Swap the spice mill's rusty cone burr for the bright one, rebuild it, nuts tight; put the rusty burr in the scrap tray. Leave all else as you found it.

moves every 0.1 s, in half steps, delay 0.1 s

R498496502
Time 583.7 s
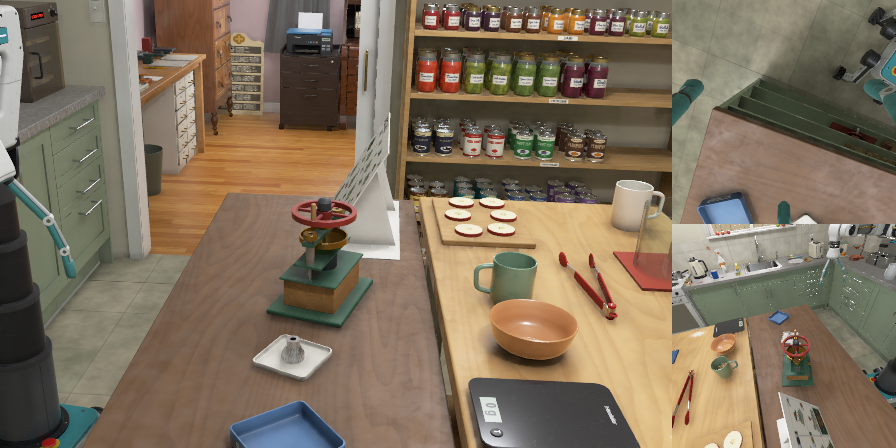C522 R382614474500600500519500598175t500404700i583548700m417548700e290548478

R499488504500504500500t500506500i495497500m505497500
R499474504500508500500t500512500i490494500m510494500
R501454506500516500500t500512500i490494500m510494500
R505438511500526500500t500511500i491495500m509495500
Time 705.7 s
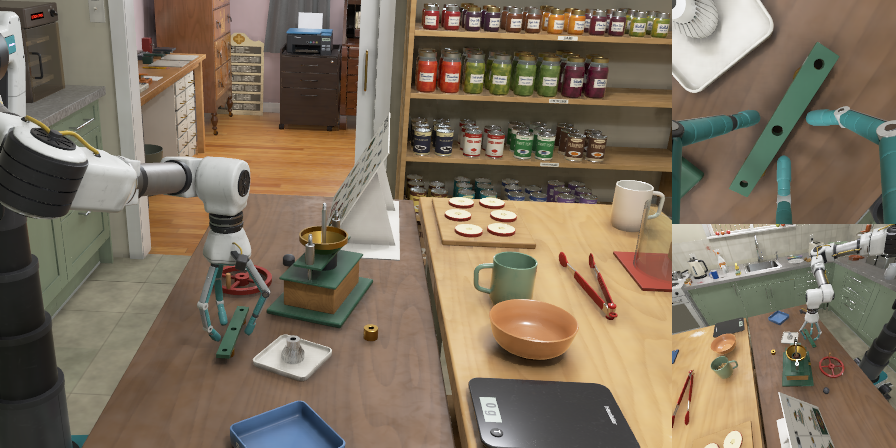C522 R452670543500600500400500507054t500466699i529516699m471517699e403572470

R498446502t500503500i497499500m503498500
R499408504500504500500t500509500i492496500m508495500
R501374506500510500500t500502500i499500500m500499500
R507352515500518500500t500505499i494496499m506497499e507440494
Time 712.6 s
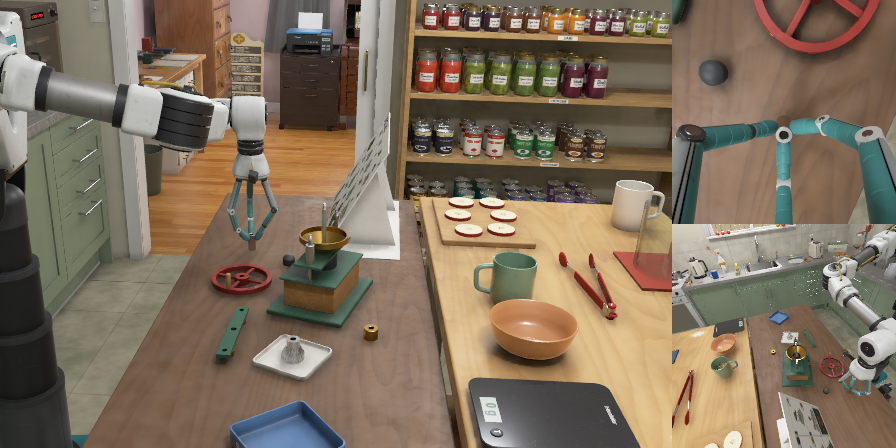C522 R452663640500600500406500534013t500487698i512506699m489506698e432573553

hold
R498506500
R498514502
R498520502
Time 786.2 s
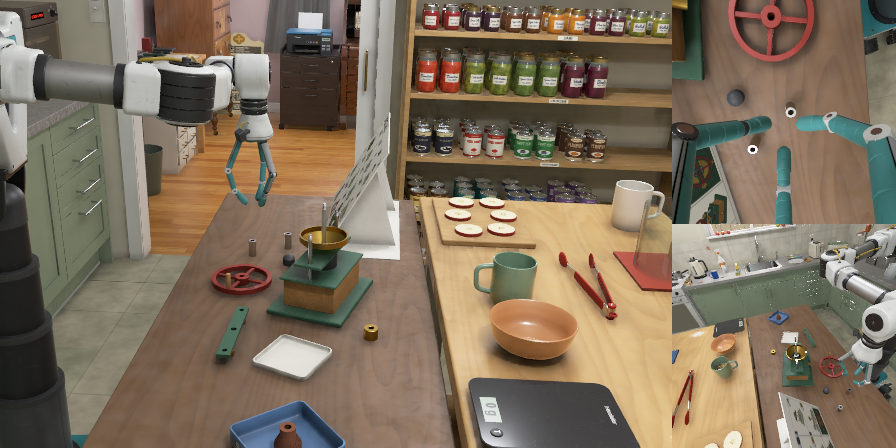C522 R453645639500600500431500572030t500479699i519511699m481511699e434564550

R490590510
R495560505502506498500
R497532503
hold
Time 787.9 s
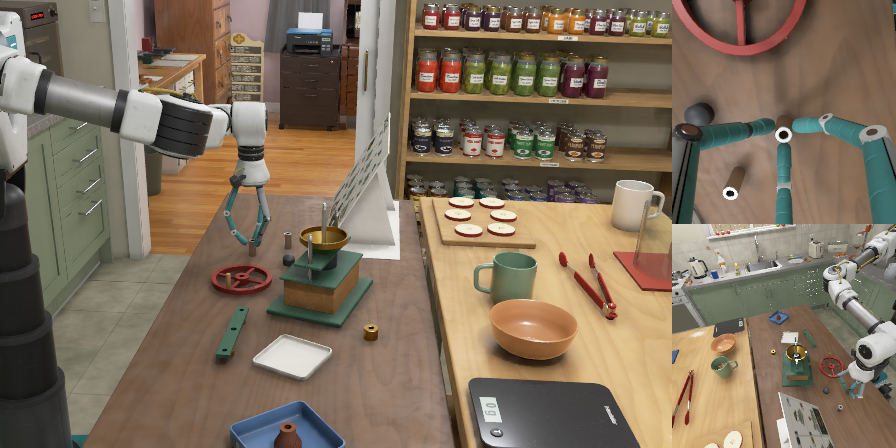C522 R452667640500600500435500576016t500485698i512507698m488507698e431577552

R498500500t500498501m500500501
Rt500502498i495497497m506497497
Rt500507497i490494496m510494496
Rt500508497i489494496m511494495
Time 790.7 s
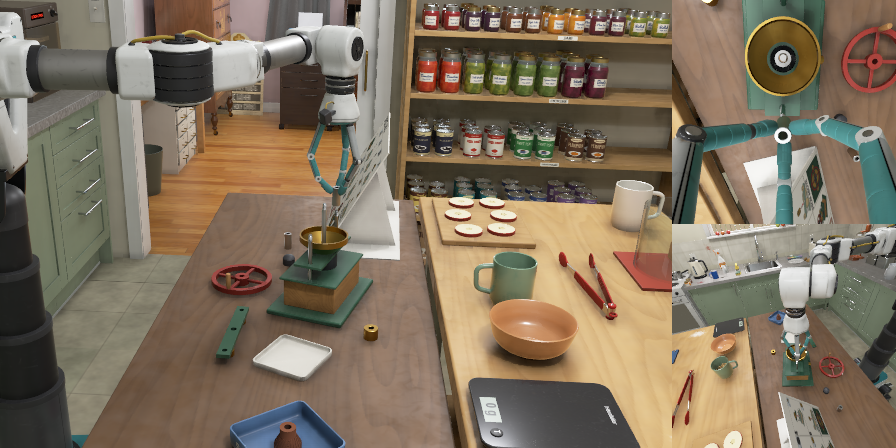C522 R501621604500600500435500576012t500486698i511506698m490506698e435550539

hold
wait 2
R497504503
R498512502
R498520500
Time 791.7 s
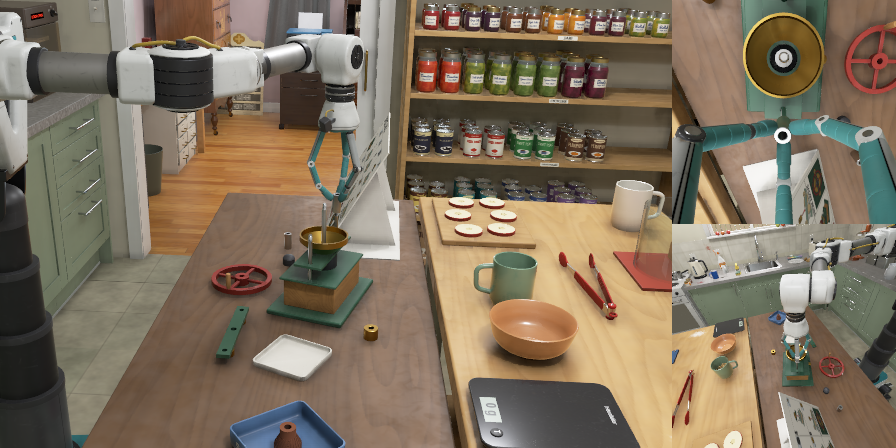C522 R501626604500600500435500576012t500486698i511506698m490506698e435554539

R497564503
R497554503
R496540501t500506498i493495497m507495497e499518506
R498520500t500502499i498498499m502498499
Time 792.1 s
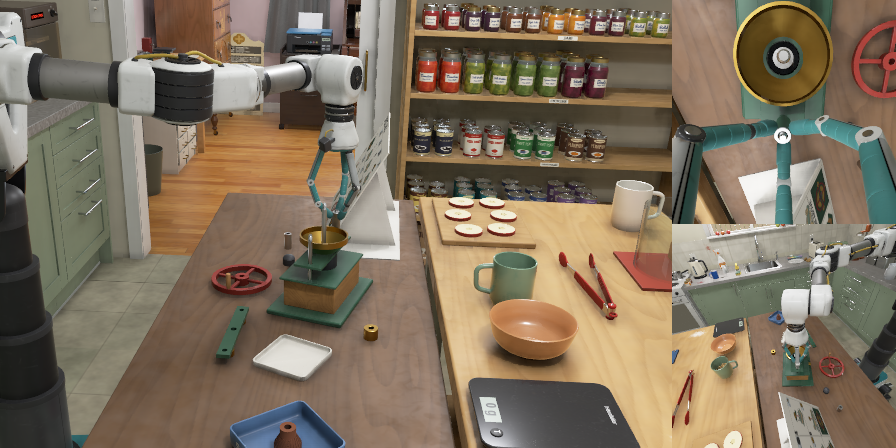C522 R501636604500600500435500576012t500486698i511506698m490506698e435559540

R496510501t500499500i501500500m499500500
Rt500499500i501501500m499501500
Rt500498500i501501500m499501500
Rt500498500i502501500m498501500
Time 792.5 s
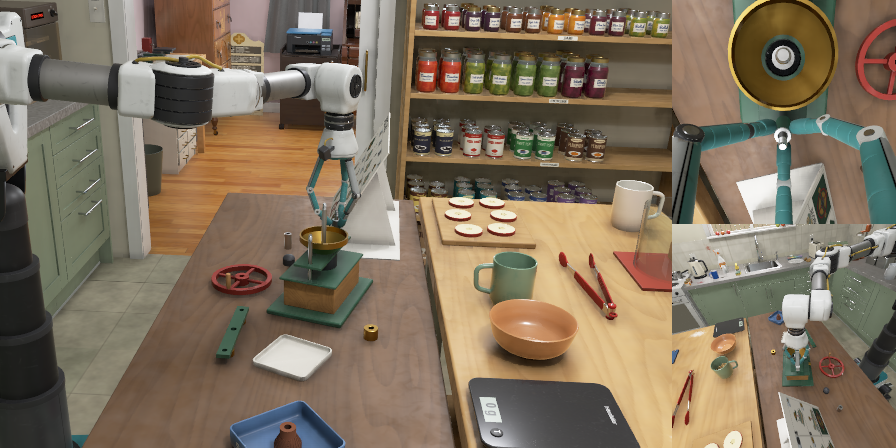C522 R501639604500600500435500576016t500485698i512507698m488507698e435560540

Rt500496500i503502500m497501500
Rt500498500i503502500m496502500
R498498502t500497501i503502501m496502501
Ri503502501m497502501
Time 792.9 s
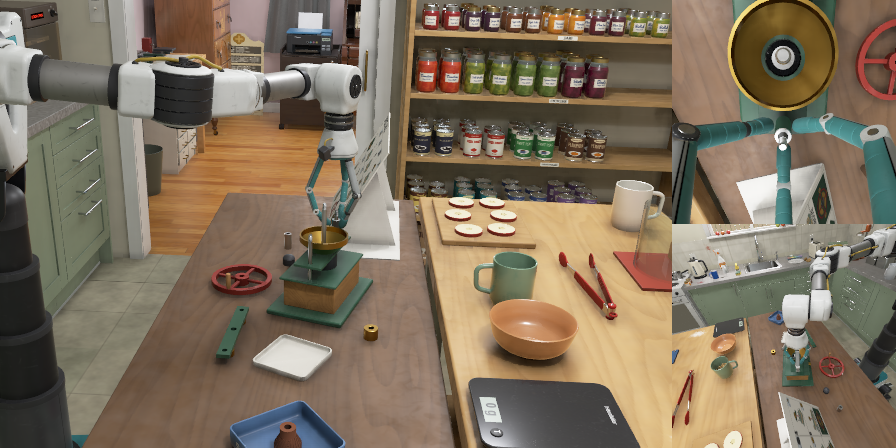C522 R501639604500600500435500576024t500481698i515509698m484509698e435560540

Rt500498501m498502501
R496490501i502501500m498501500
R496474501t500499500
R496450501
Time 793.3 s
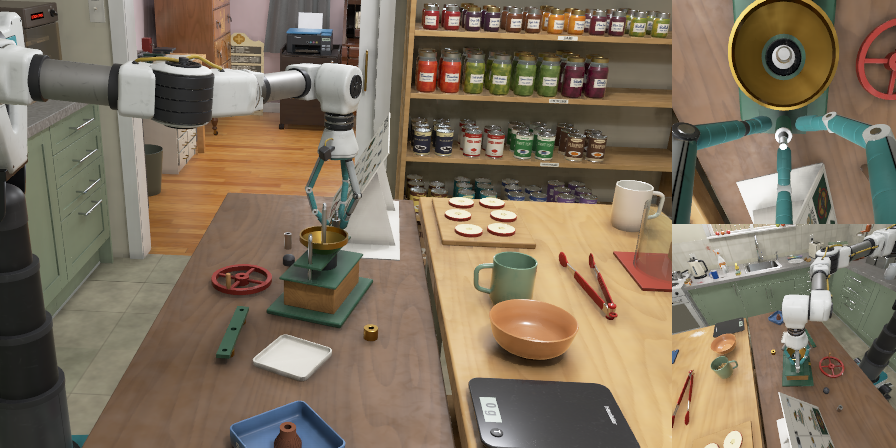C522 R501638604500600500435500576030t500479700i518511699m482511699e435559539

R497426503500498500500
R489418515500494500500
R479428533500486500500
R462452561500476500500e501472533
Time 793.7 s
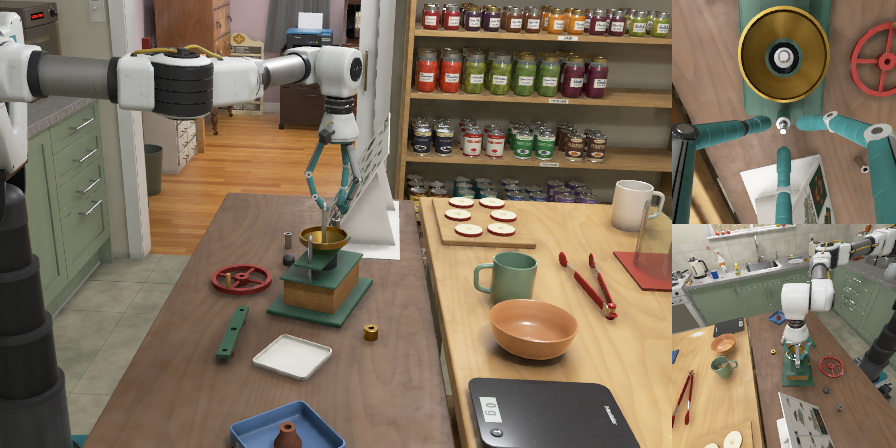C522 R500626606500600500432500574031t500478699i519511699m481511699e435554539

R446474592500464500500
R432492611498454500500
R426502621498446500500
R426512621500442500500
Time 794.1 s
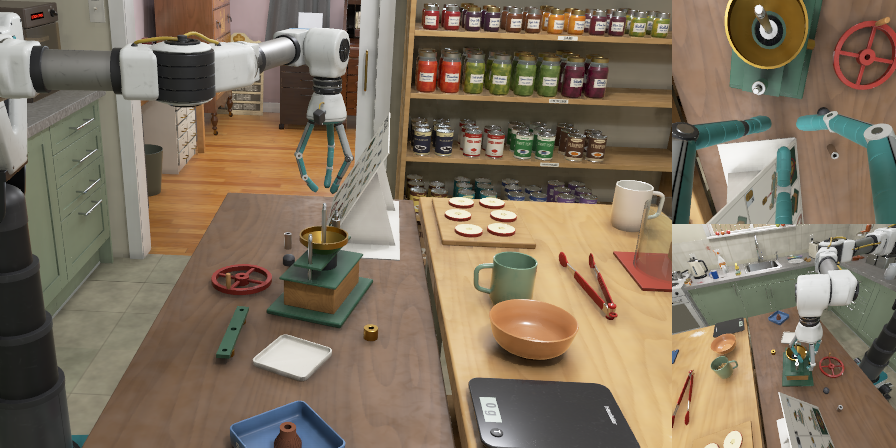C522 R492623620500600500419500559031t500478699i519511699m481511699e435552549

R428524618500438500500
R432544611500438500500e485522579
R436564602500438500500e480532578
R445588588500440500500e479542570
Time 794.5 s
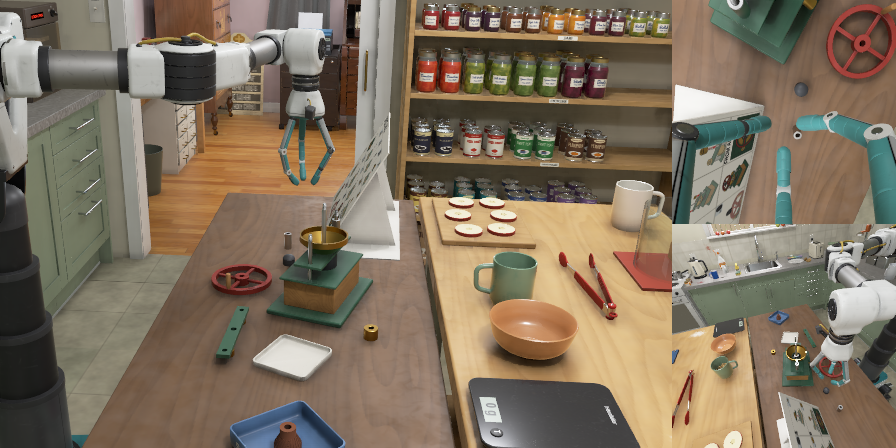C522 R480628639500600499403500526031t500478699i519511699m481511699e432555562

R457606573502442500500
R468618552502448500500
R479614533502458500500
R487596517502470500500
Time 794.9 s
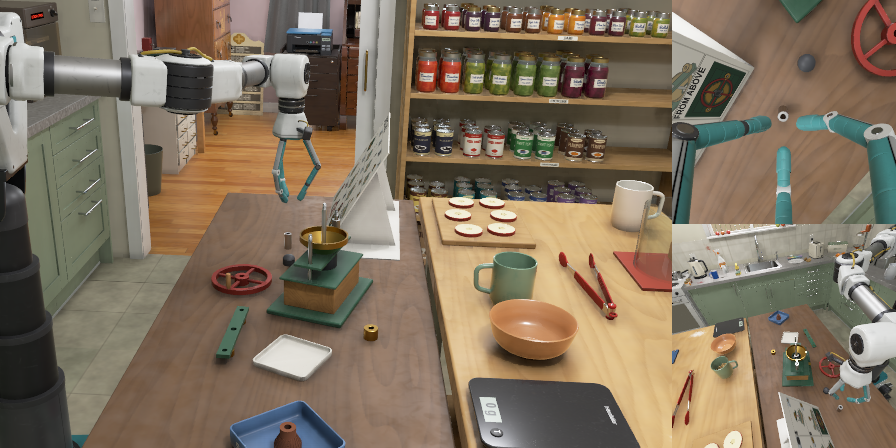C522 R473649651500600500400500491031t500478699i519511699m481511699e428565571

R492572508500482498500
R497542503
R496520501
hold
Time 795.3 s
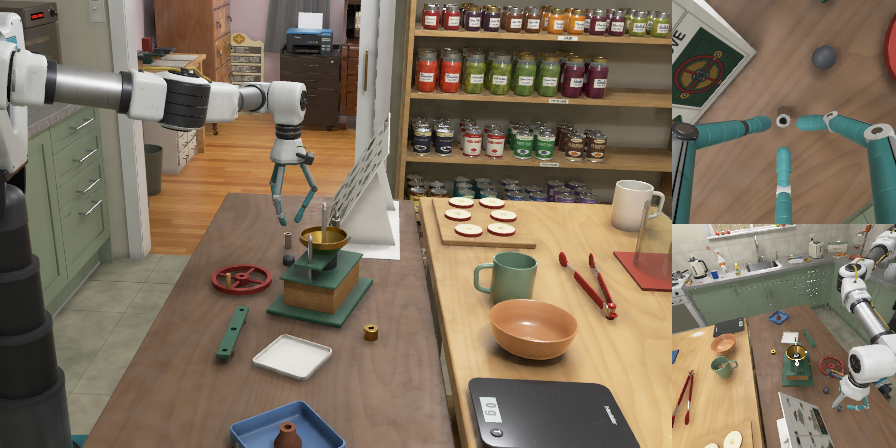C522 R472658652500600499402500483031t500478699i519511699m481511699e427570574

R498500500
hold
hold
R498506500
R498518500
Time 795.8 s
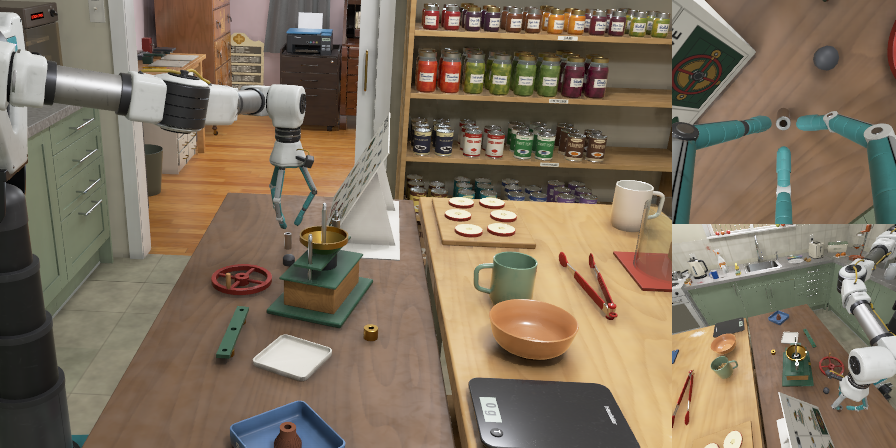C522 R472659652500600500402500483031t500478699i519511699m481511699e427571574

R498532500
R498540500t500503500i499499500m502499500
R498536500t500508500i494496500m507496500e489514515
R498526500t500501500i499499500m502499500
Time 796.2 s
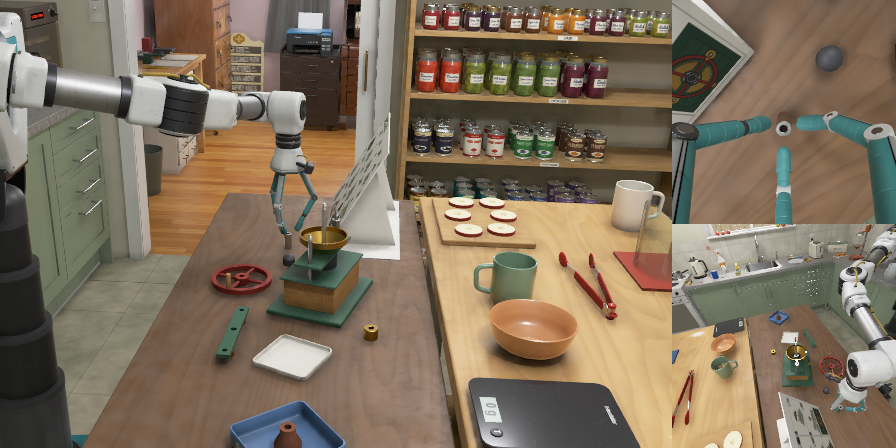C522 R473664652500600499401500483028t500480699i518510699m482510699e425574575

R498514500t500505498i493496498m507496498
Rt500504500i498499500m503499500
Rt500503501i497499501m503499501
Rt500498501i502501501m498501501
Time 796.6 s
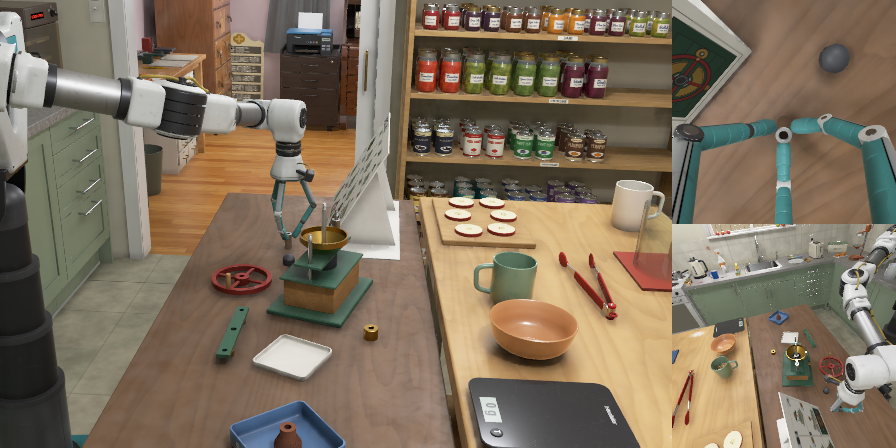C522 R473667652500600500401500483016t500486699i513507699m488508699e425574576

Rt500501499i496498499m504497499
Rt500507498i492495497m509495497
Rt500508498i491495497m510494497
Ri491495497
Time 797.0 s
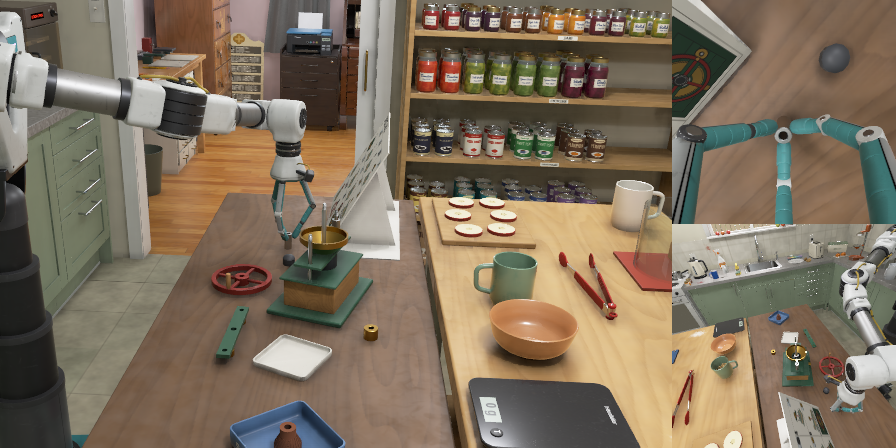C522 R473667652500600500401500483013t500487699i512507699m489507699e425574576

R496490501t500507498m509494497
R496478501i491494497
R498450500m509493496
R498416498t500508497i490494496
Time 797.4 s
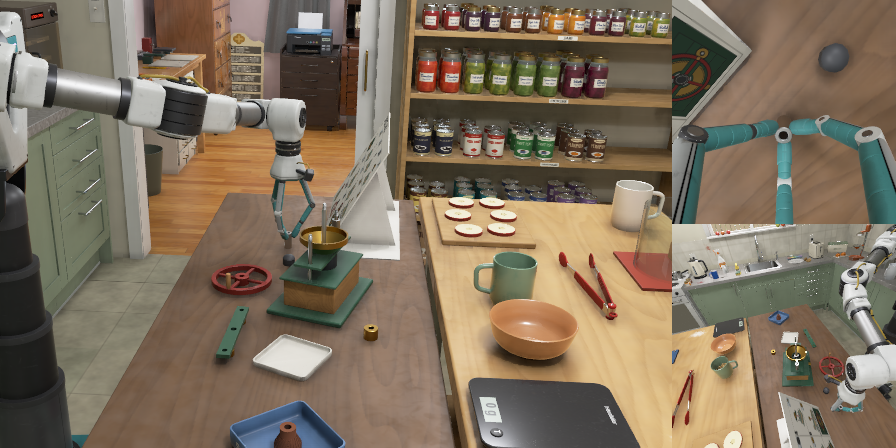C522 R473665652500600500401500483013t500487699i511506699m490507699e425573575

R499382494m510493496
R499360486e526424468
R504348472
R505348458t500509497
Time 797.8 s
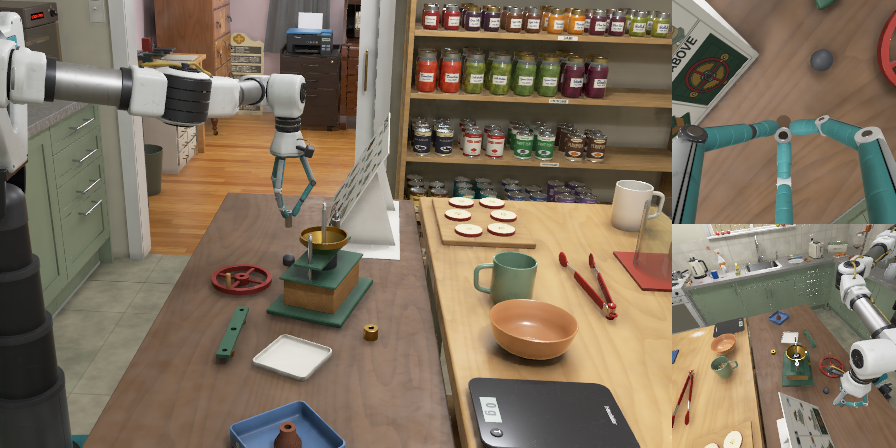C522 R473646651501600500401501483012t500487699i511506699m490506699e430562569

R509356439i489493496m511492495
R511366420t500510497i488492496m512492495
R515380400500500502500e520440405
R519398381i488492495
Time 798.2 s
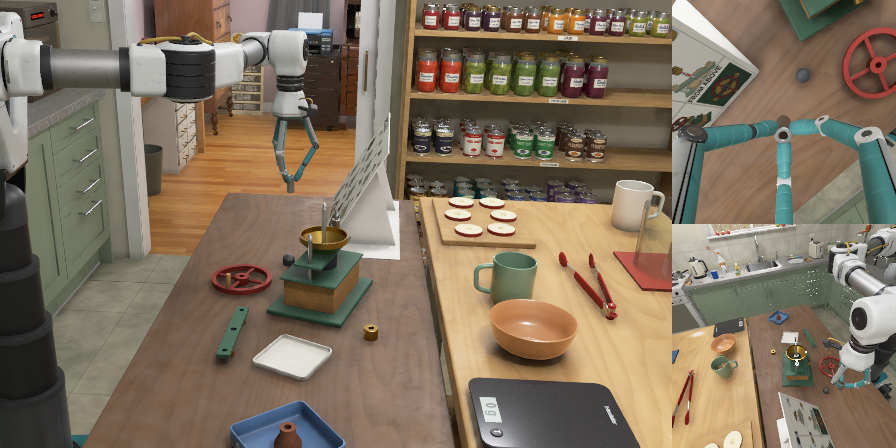C522 R475622640501600500401501483012t500487699i511506699m490506699e434550555

R522420366
R524440358e502470377
R525460353
R526472349
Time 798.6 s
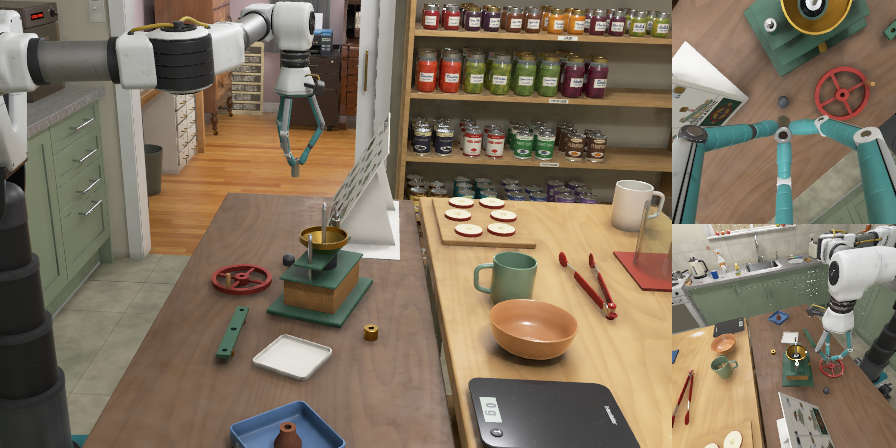C522 R479609618501600501401501483012t500487699i511506699m490506699e435544533

R526484347
R526492347e480500388
R525502351e475506393
R524512358e470510398
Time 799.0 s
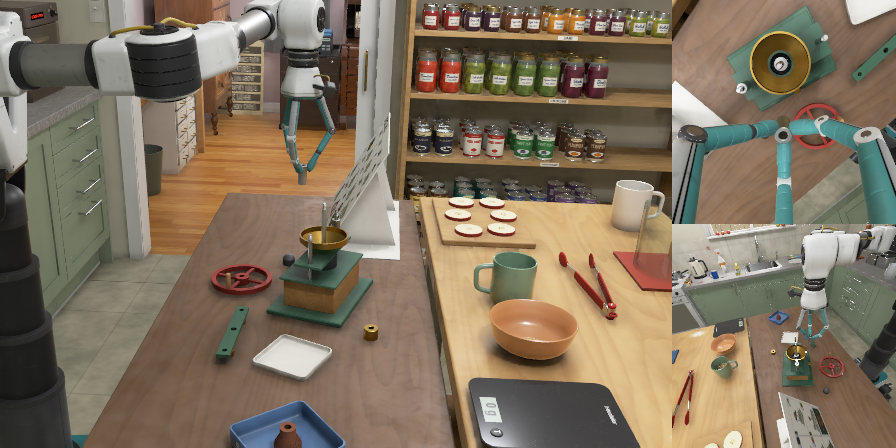C522 R485607588500600501401501483012t500487699i511506699m490506699e432544513

R519532379e474522418
R515556409e478530439
R508566445
R502560473
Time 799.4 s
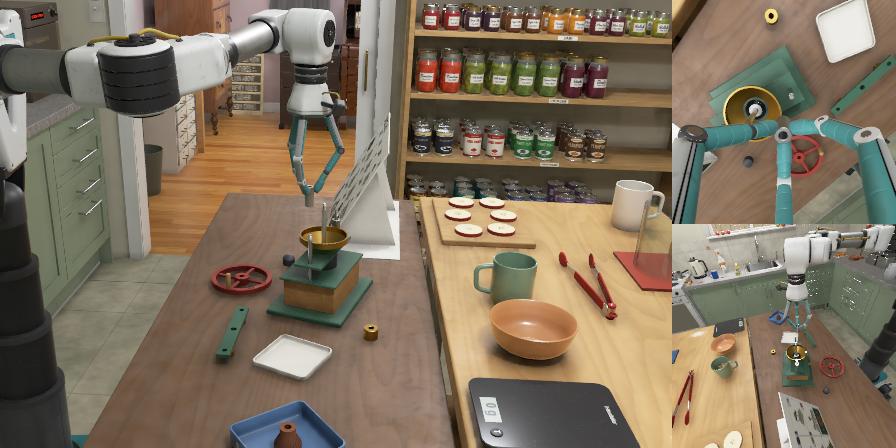C522 R488614571500600501401500483012t500487699i511506699m490506699e428549501

R500538492
hold
Rm512491495
hold
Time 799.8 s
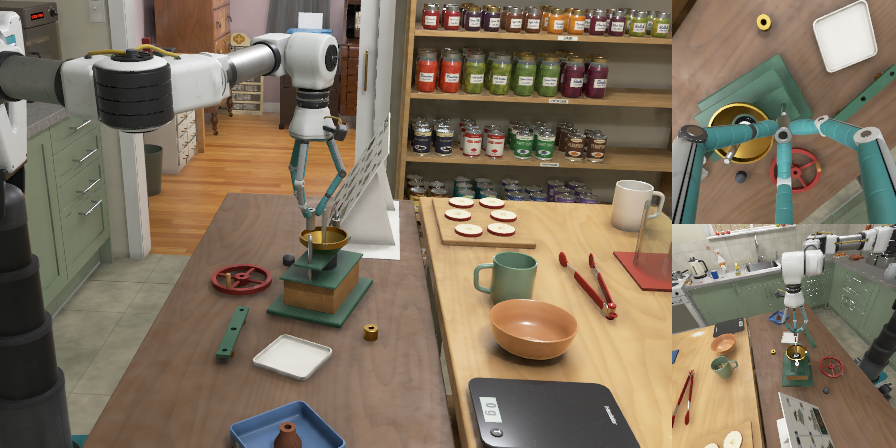C522 R488620569500600500402500483012t500487699i511506699m490506699e427551500

hold
R498504500
R498512500
R496520499
